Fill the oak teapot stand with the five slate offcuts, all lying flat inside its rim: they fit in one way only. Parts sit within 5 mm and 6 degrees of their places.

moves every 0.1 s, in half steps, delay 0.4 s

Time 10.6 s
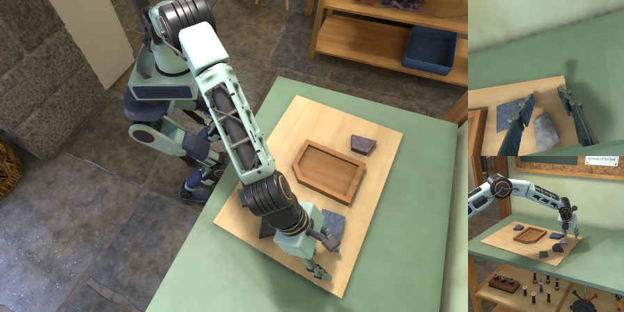C558 R541671282550583477458500409057e471577371

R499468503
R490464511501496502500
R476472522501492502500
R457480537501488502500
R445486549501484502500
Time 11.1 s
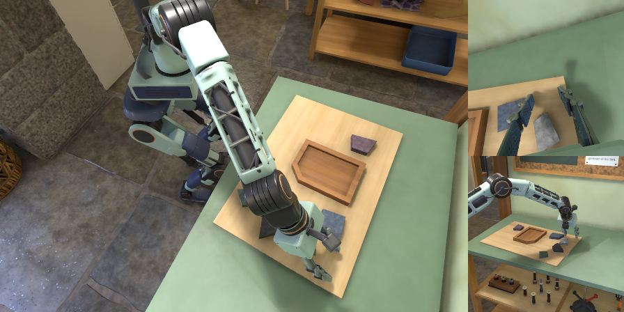C558 R541668282550583477458500409060e471577371

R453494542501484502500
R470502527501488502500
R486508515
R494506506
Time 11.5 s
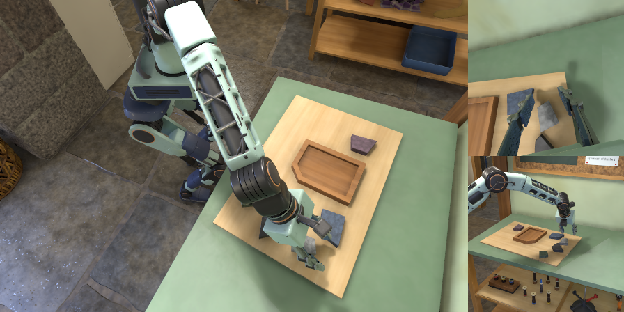C558 R536663287550584480462500407060e467569374

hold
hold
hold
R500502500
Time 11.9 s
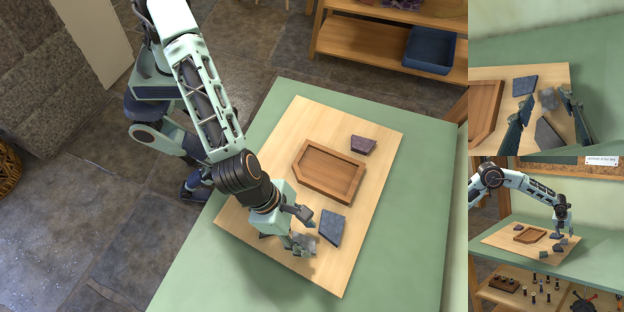C558 R529663294551584484470500404060e461564376

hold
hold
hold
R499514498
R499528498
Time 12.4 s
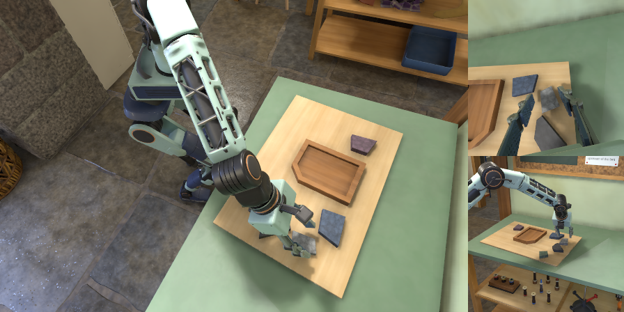C558 R529663294551584484470500404060e461564376

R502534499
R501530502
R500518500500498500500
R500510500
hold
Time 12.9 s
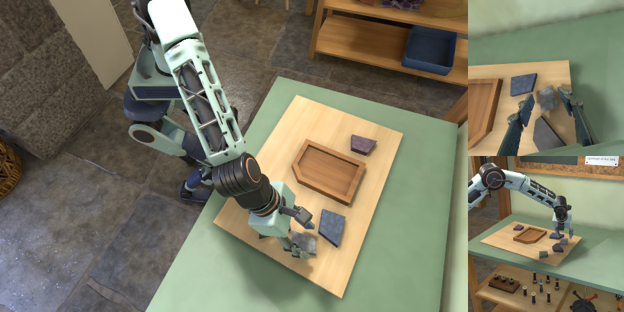C558 R528666294551585484470500404060e461565375

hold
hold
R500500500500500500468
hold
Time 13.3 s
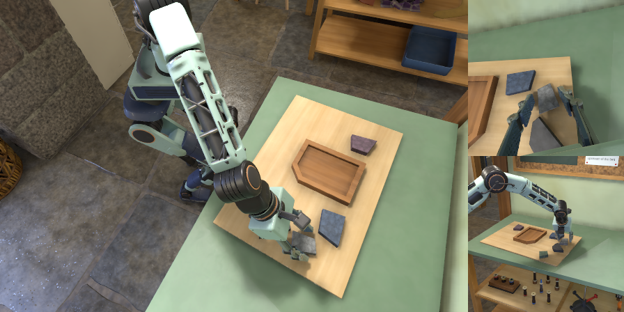C558 R529671294551585485471500404060e461568373

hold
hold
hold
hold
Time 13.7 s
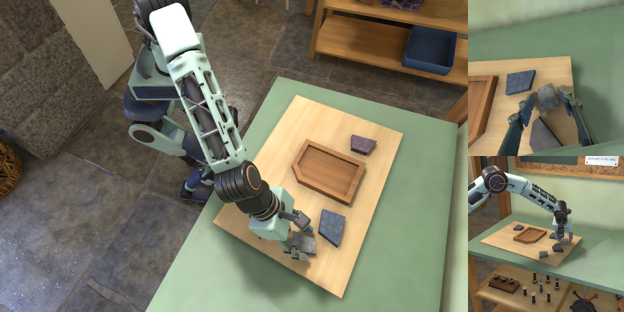C558 R529671294551585485471500404054e461568373

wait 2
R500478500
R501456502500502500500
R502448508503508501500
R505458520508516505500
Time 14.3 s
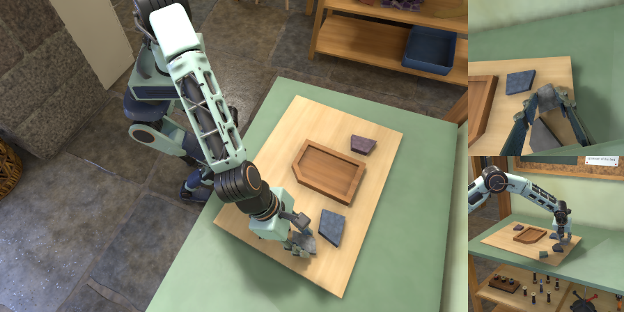C558 R529671294551585485471500404043e461568373

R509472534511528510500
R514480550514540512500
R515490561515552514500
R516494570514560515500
